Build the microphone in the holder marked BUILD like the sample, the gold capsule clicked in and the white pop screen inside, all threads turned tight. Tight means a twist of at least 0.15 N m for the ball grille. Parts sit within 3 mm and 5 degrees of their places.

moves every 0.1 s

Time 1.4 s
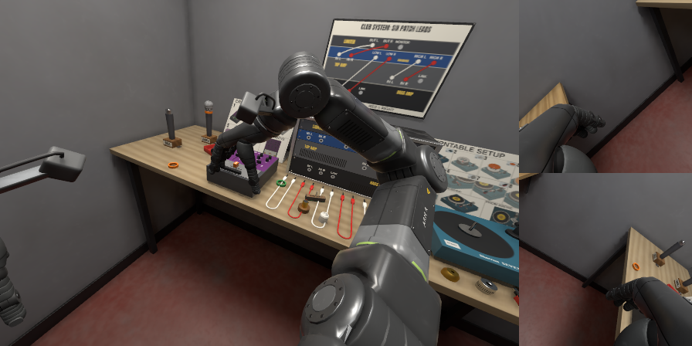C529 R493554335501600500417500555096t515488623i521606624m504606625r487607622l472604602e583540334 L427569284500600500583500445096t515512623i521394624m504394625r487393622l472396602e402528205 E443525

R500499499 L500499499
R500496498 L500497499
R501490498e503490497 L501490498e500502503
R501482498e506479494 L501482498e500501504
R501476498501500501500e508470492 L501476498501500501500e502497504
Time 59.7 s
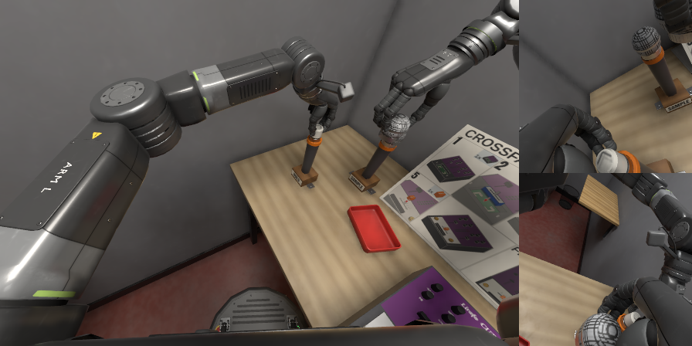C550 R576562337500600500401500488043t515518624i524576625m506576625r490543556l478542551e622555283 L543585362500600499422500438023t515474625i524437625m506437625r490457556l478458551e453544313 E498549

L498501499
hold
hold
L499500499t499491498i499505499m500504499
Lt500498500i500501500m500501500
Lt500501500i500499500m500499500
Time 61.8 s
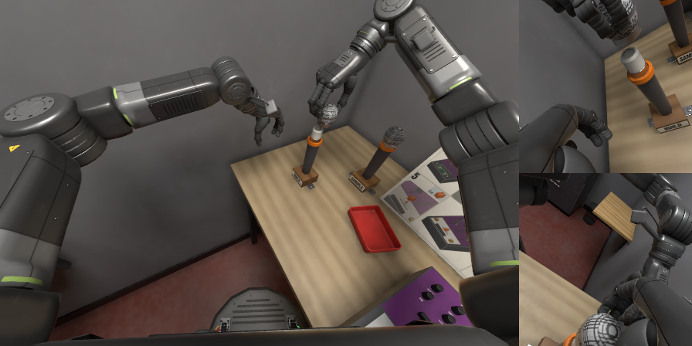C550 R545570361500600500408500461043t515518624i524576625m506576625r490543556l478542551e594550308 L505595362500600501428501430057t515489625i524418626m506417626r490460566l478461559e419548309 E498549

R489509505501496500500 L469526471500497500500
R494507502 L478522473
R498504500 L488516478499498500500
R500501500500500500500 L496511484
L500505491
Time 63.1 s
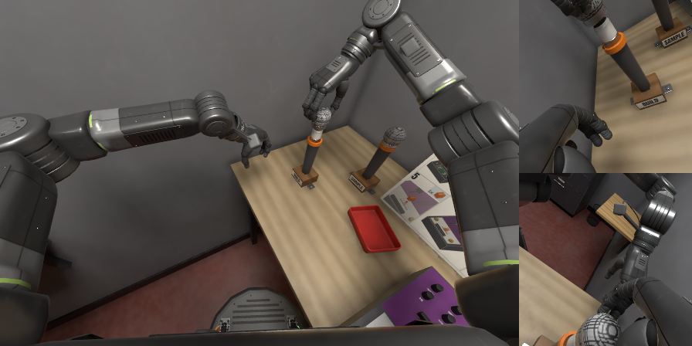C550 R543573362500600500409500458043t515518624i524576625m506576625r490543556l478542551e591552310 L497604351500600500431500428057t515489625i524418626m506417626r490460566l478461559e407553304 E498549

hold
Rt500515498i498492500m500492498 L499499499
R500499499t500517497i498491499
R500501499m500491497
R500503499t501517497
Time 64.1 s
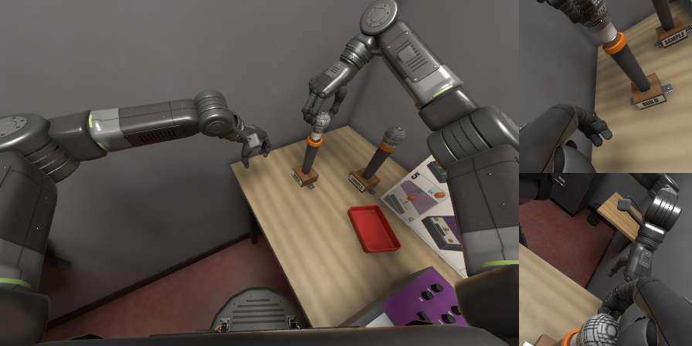C550 R543576362500600500409500458043t515518624i523575626m506575625r490543556l478542551e591553310 L497604351500600500431500428057t515489625i524418626m506417626r490460566l478461559e407553304 E498549

R499505499
R499505499
R499505499
R500504498
R500504498
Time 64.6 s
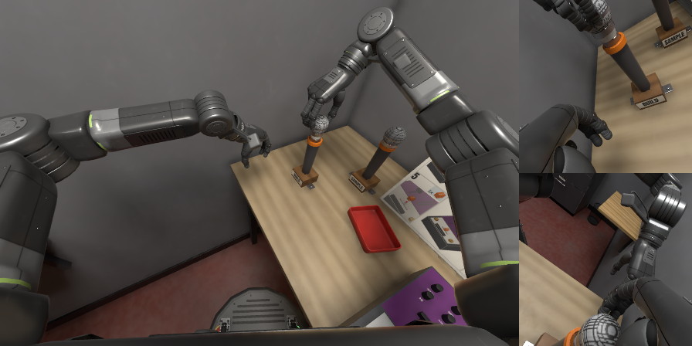C550 R543579362500600500409500458043t515518624i523575626m506575625r490543556l478542551e592555309 L497604351500600500431500428057t515489625i524418626m506417626r490460566l478461559e407553304 E498549

R500505499
R499505499
R499505499
R499505498
R500505499
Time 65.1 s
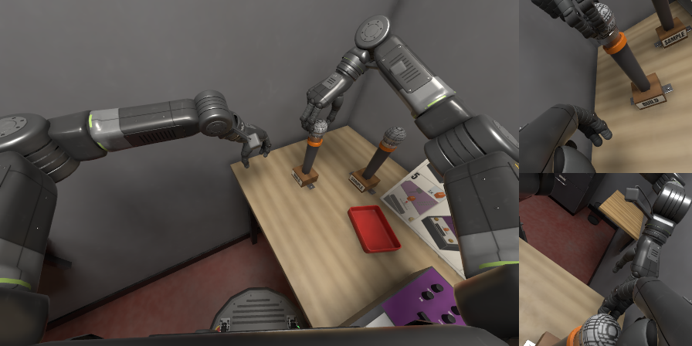C550 R543583362500600500409500458043t515518624i523575625m506575625r490543556l478542551e592557309 L497604351500600500431500428057t515489625i524418626m506417626r490460566l478461559e407553304 E498549

R500504499
R500505499
R499503498
hold
hold
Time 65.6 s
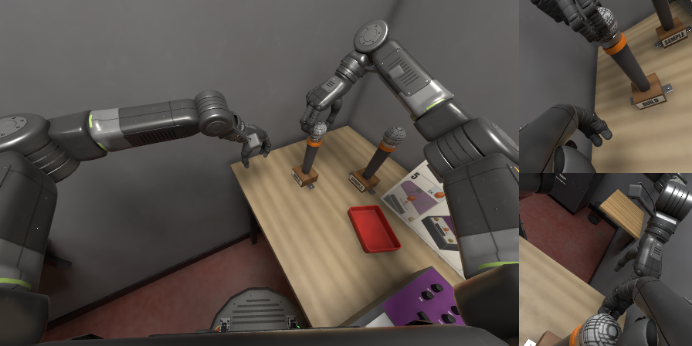C550 R543584362500600500409500458043t515518624i523575625m506575625r490543556l478542551e593558309 L497604351500600500431500428057t515489625i524418626m506417626r490460566l478461559e407553304 E498549

R500500499
hold
R499500499500502500500
R499501499500508500500
R500501499500520500500
R500501499500539500500e533506480 L500499499
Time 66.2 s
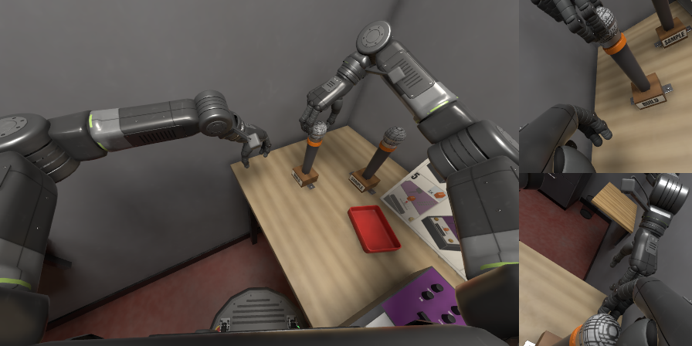C550 R543584362500600500405500470043t515517624i523575625m506575625r490543556l478542551e596559307 L497604351500600500431500428057t515489625i524418626m506417626r490460566l478461559e407553304 E498549

R501501499500554500500i500492499m500493498
R501501499500559500500
R500501499500558501500
R498501499500556501500
R498501499500555501500
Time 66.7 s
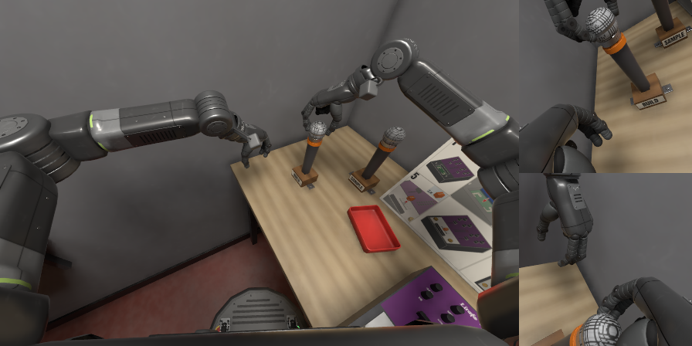C550 R543585363501600499420501560043t514518624i524575625m506575625r490543556l478542551e612560295 L497604351500600500431500428057t515489625i524418626m506417626r490460566l478461559e406554305 E498549

R499501499500555500500
R499501499500555500500
R499501499500557500500
R499501499500559500500
R499501499500562499500
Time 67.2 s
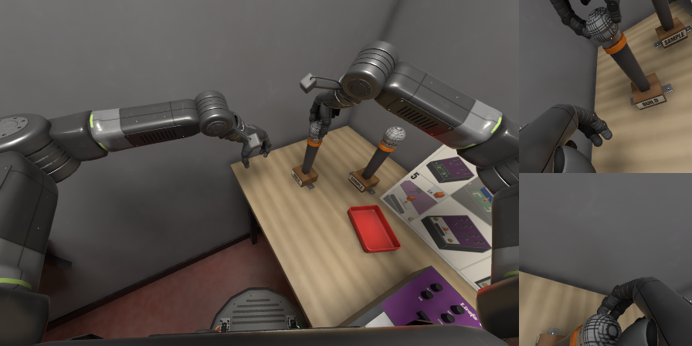C550 R543585363499600499504501600043t514518624i524575626m506575625r490543556l478542551e608557299 L497604351500600500431500428057t515489625i524418626m506417626r490460566l478461559e407554305 E498549

R499501499500562499500e460484529
R498501499500562499500t503518497i498492499e458464526
R499501499500562499500e456452521 Le500499500
R500501498499561499500e454451516
R501501498499562499500e450453512
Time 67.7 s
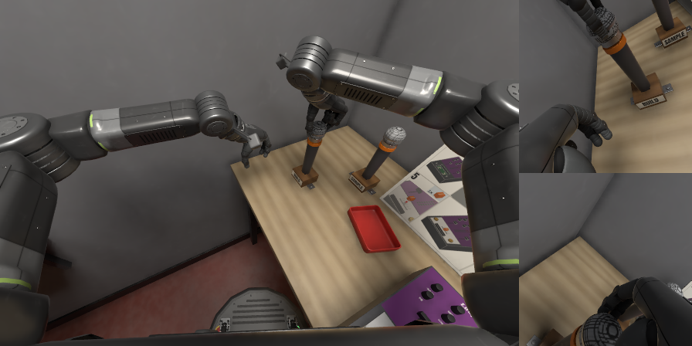C550 R543585363499600500584501554043t515518624i524575626m506576624r490543556l478542551e588540311 L497604351500600500431500428057t515489625i524418626m506417626r490460566l478461559e407553305 E498549

R501501499500551499500e458465507
R501500499500536499500e468476504
R501500498500520500500
hold
hold
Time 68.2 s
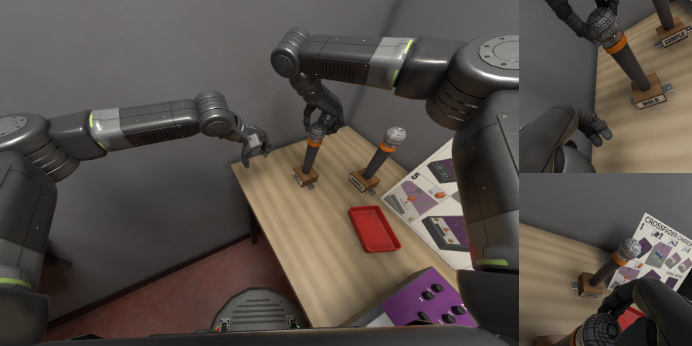C550 R544585362500600500600500491043t516518624i523576626m506576624r490543556l478542551e576530312 L497604351500600500431500428057t515489625i524418626m506417626r490460566l478461559e407553304 E498549

R500501499500501500500
hold
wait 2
R500499499t500517497i499491498m500492499
hold
hold
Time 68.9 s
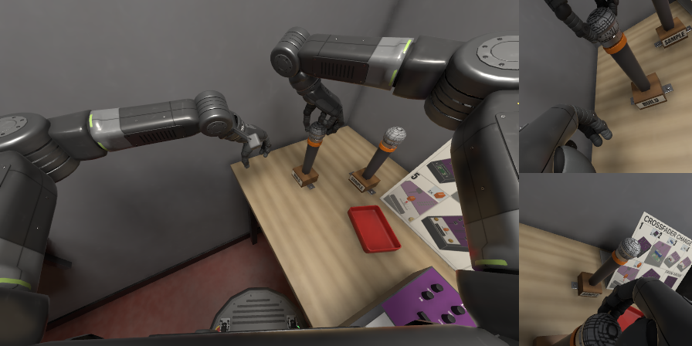C550 R544585363500600500600500490043t515518624i524575625m506576625r490543556l478542551e575530312 L497604351500600500431500428057t515489625i524418626m506417626r490460566l478461559e407553304 E498549

hold
R500499499
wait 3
R500500498500499500500t500515498i499492499m501493499
R500501498500497500500t500506499i500497499m500497499e500496499
R500501499500494500500t500499500i500501500m500501500e500491497
R500501499500491500500i500501500
R500500499500483500500t500499500i500502500m500502500e505483492
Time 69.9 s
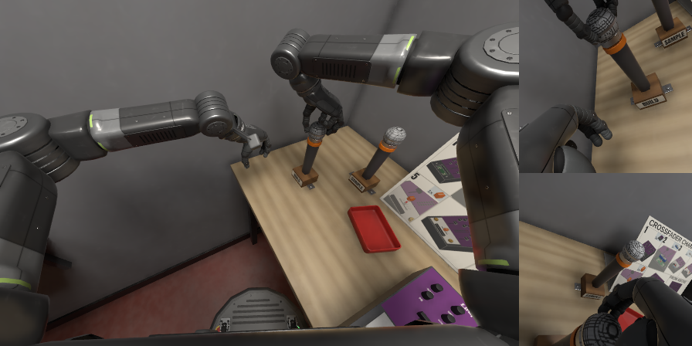C550 R543585363500600500600500498046t515516624i524577625m506577625r490543556l478542551e576527311 L497604351500600500431500428057t515489625i524418626m506417626r490460566l478461559e407553305 E498549

R500499499500473500500t500498500i500502500m500502500e509473487
R501498499500459501500t500495500i500504500m500505500e522474482
R501498498499449503500t500494500i500505500m500506500r500499502l500499501
R501499499498444503500m500504500r500498506l501498505
R501498500497443503500t500498500r500499504l500498504
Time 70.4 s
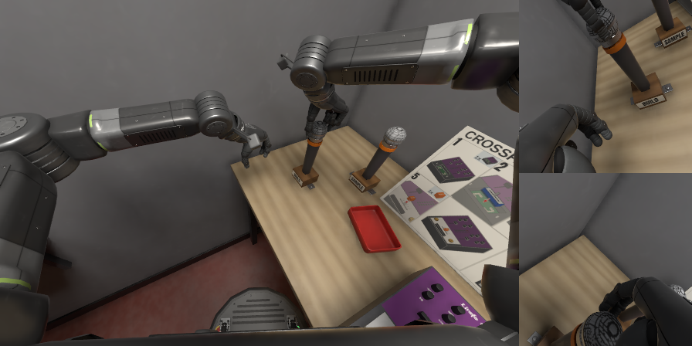C550 R543585363497600497577504564057t515510624i524582625m506583625r490542558l478541552e589519303 L497604351500600500431500428057t515489625i524418626m506417626r490460566l478461559e407553305 E498549

R500499500497442502500r500497504l501499506
R499498500497442502500r500499505
R499498500497444501500l501500504e533517483
R499498500497446501500r500501503
R499498500497448500500
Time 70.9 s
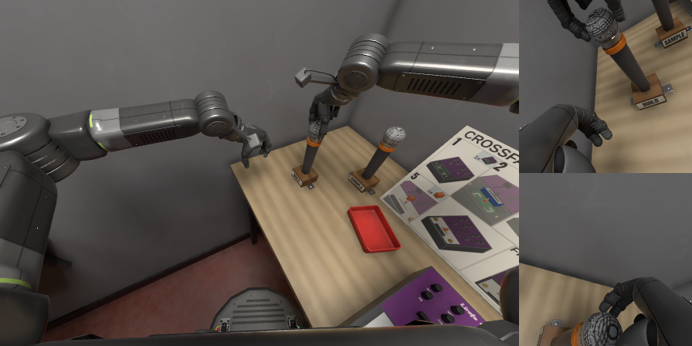C550 R543585363502599490488510599058t515510624i524583625m506583625r490540565l479539559e607527294 L497604351500600500431500428057t515489625i524418626m506417626r490460566l478461559e407553305 E498549

R499499500497449499500r500500501
R498499500497450499500e501514504
R498499499497450498500
R497499498498449498500e489511513
R497499497499446497500
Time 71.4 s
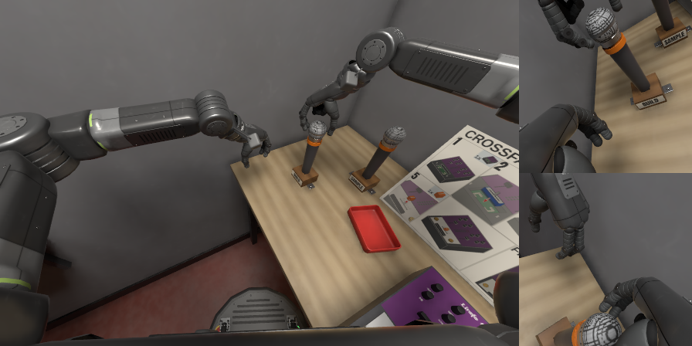C550 R543585363513599491422516560058t515510624i524583625m506583625r490540566l479539560e607534297 L497604351500600500431500428057t515489625i524418626m506417626r490460566l478461559e407553305 E498549

R498499497499443496500
R499500497500442496500e472509522
R499500496500441496500
R499499496501442496500
R499499496502442496500e469500516
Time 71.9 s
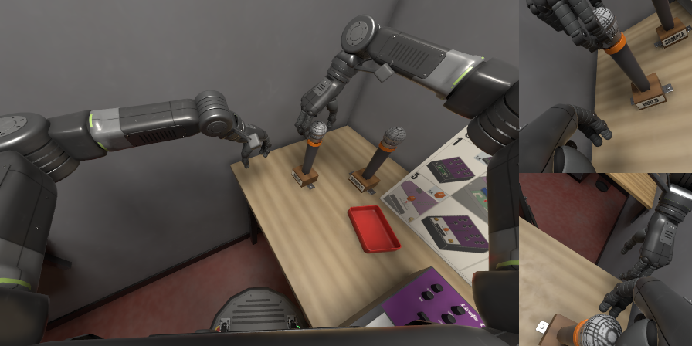C550 R543585362520598510411522459058t515510624i524583625m506583625r490540566l479539560e595539307 L497604351500600500431500428057t515489625i524418626m506417626r490460566l478461559e407553304 E498549

R501499496503441496500e472498513
R502499496504441496500e476497511
R502499497504442497500e483497506
R503499498504442498500e488492503
R503499499502442499500e490488501
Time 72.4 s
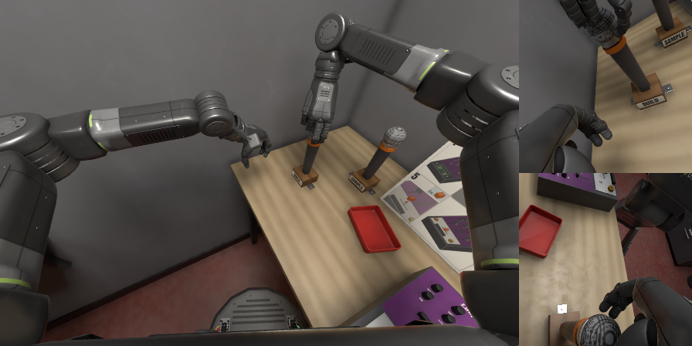C550 R543585362502596529489529405058t515510624i524583625m506583625r490540566l479539560e585537311 L497604351500600500431500428057t515489625i524418626m506417626r490460566l478461559e407553304 E498549

R503499499501446499500
R502498500500459499500
R501499499500475500500
R500499499500488500500
R500499499500496500500
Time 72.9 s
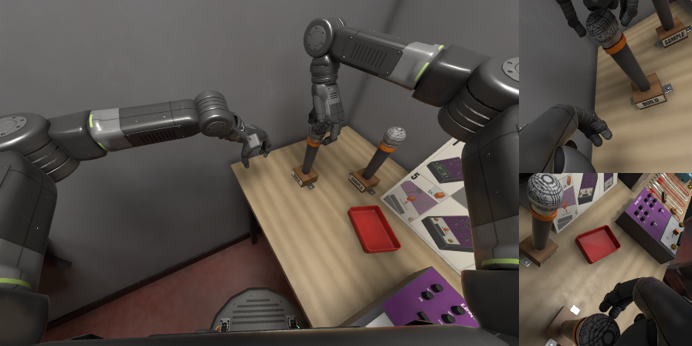C550 R544585362485595526546530417058t515510624i524583625m506583625r490540566l479539560e584535311 L497604351500600500431500428057t515489625i524418626m506417626r490460566l478461559e407553304 E498549

R500499499
hold
Rt500502500i500499500m500499500
R500498499500501500500t500506500i500495500m500495500
R500498499500502499500
R500498499500504499500t500505500i500495500m500495500e498496499
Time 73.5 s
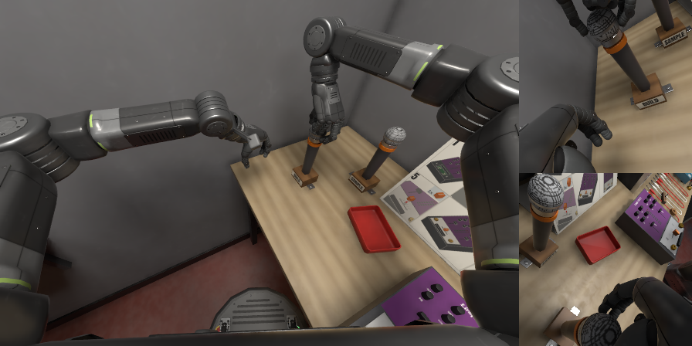C550 R544585362486596526545529416050t515514624i524579625m506579625r490540566l479539560e584535311 L497604351500600500431500428057t515489625i524418626m506417626r490460566l478461559e407553304 E498549

R499498498501507500500t500504500i500495500m500495500
R499498498501515500500t500499500i500499500m500499500
R498498498500524500500t500508499i499497499m500497499r500500499l500500499
R498499499500537500500t501519497i499492499m500493498r500500497l500500497
R497499499500549500500t503528494i499487498m500488497e503503499
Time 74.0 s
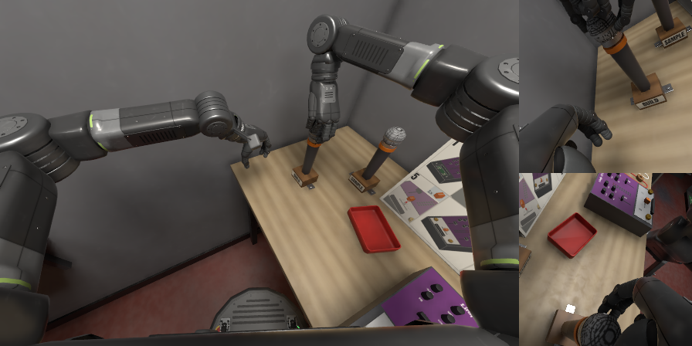C550 R543585362499596529507529405045t515517624i524577625m506577625r490540564l479539558e583535311 L497604351500600500431500428057t515489625i524418626m506417626r490460566l478461559e407553304 E498549

R497499499500557501500r500500497l501500497
R497499499501559501500t503528493i498485497m500486496r500500497e513499495
R497499500501560500500r500500497l501501498
R498499501501560500500r500500497l500500498
R498499502501558500500e520495489
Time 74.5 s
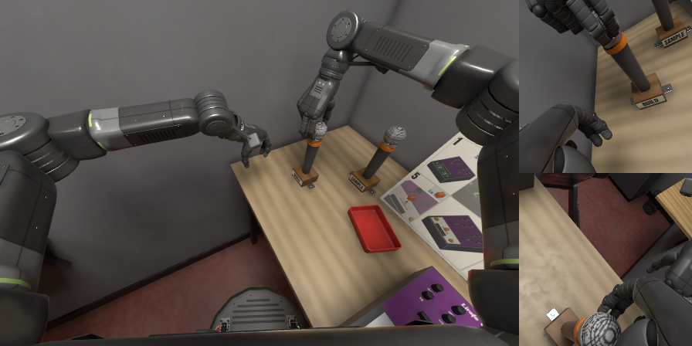C550 R543584362524596516422529445044t515517624i524577625m506577625r491540560l479540554e590535308 L497604351500600500431500428057t515489625i524418626m506417626r490460566l478461559e407553304 E498549

R499499502501558500500r500501497l500500498
R499498502501559500500
R501498502501560500500e518489487
R501498502501559500500r499501499l500501499
R502498502501559499500e510481487
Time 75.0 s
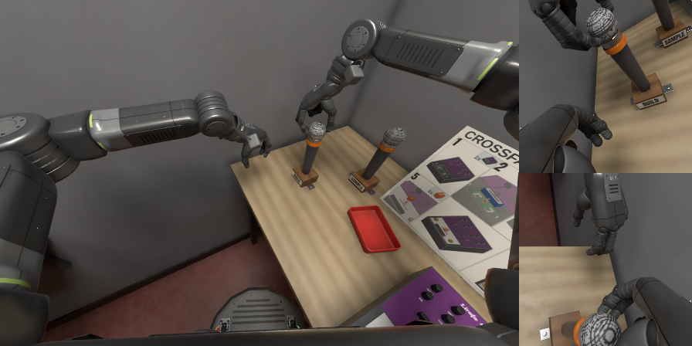C550 R543585362526596488412529539044t515518624i524577625m506577625r490541557l479541552e599531302 L497604351500600500431500428057t515489625i524418626m506417626r490460566l478461559e407553304 E498549

R502498502500559499500
R502498501500560499500r500501499l500501499e499476490
R502498500500560500500
R503498499500560500500e489474495
R503498499500559499500
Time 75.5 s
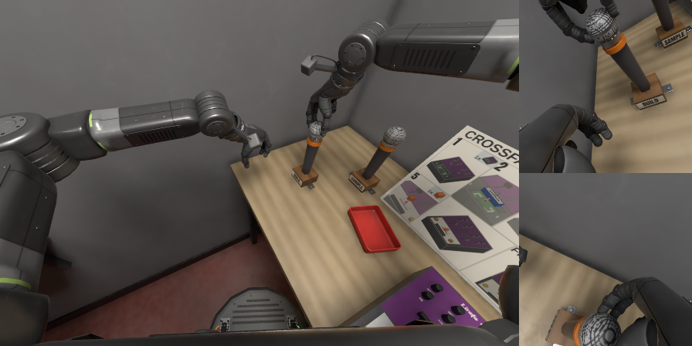C550 R543585363505596471479529593044t515517624i524577625m506577625r490542556l478542551e600520297 L497604351500600500431500428057t515489625i524418626m506417626r490460566l478461559e407553304 E498549

R503498499499559499500e483487504
R502498498499559500500t504527493r500501500
R502498497499560500500e481497510
R501498496499560500500
R501498496499560500500
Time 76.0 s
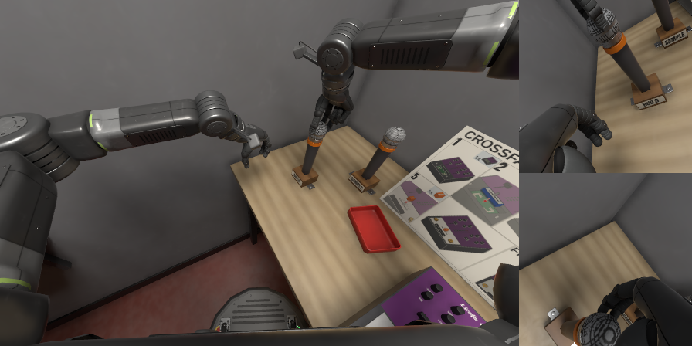C550 R544585363476596483576529558044t516518624i524577625m506577625r490543556l478542551e591515299 L497604351500600500431500428057t515489625i524418626m506417626r490460566l478461559e407553304 E498549

R500498496499560500500
R500498495499560501500
R499498495500559501500e478501510
R499498495500559501500e480502509
R498498496500549501500e484502507
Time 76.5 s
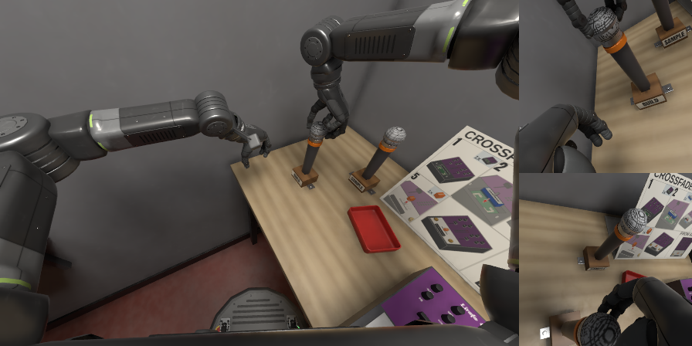C550 R544585362473596511589529465044t516518624i524577625m506577625r490543556l478542551e581515304 L497604351500600500431500428057t515489625i524418626m506417626r490460566l478461559e407553304 E498549

R499498497500535501500
R499498498500518501500
hold
R499498499500501501500
hold
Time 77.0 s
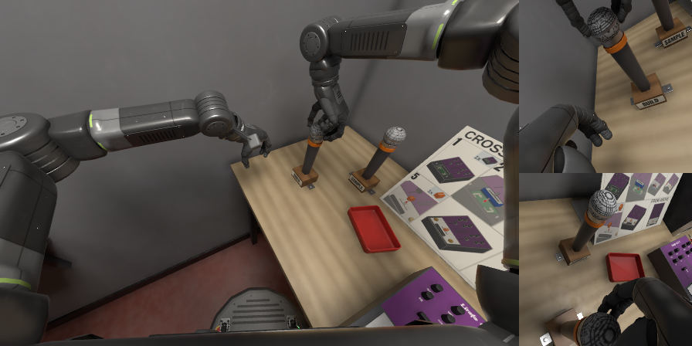C550 R544585362476596517578529445044t516518624i524577625m506577625r490543556l478542551e578515305 L497604351500600500431500428057t515489625i524418626m506417626r490460566l478461559e407553304 E498549

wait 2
R500498499501499501500t502524495i498486498m500487497
R500498499501497501500t501511499i499494500m500494499
R500498499501495501500t500499500i500501500m500501500
R500498500501492500500
R500499500501483500500t500499500i500501500m500502500
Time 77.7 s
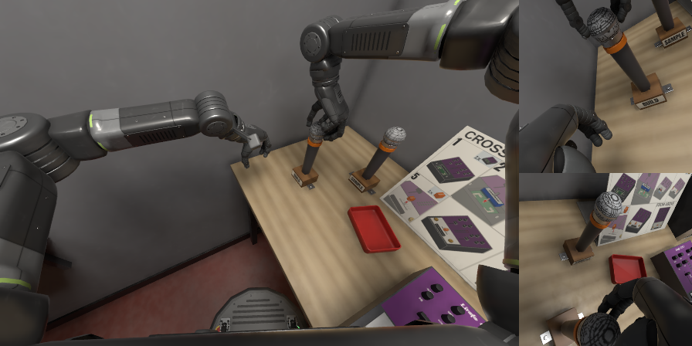C550 R544585362475596515582530451048t516515624i524579625m506578625r490543556l478542551e579515305 L497604351500600500431500428057t515489625i524418626m506417626r490460566l478461559e407553304 E498549

R501499500500472500500t500499500i500502500m500502500
R501499501500459500500t500497500i500503500m500504500e512498494
R501499502500448500500t499494500i500505500m500506500r500498503l501498502
R500499502500443500500i499503500m500503500r500497504l500499503e520500491
R499499502500441500500t499498500r500498506l500498506
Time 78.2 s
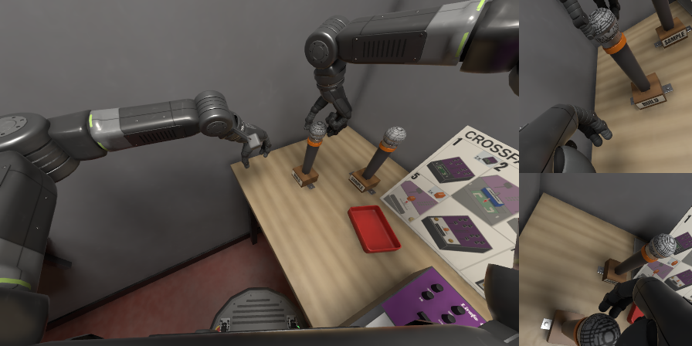C550 R544585363470595494594530518059t516510625i524583625m506584625r490541559l478540553e586515302 L497604351500600500431500428057t515489625i524418626m506417626r490460566l478461559e407553304 E498549

R498499502500441500500e523504491
R498499501500441500500l500500503
R497498501501441500500r500500502l501500502
R497499500501441500500r500500502e521513494
R496499500500441500500r500500502
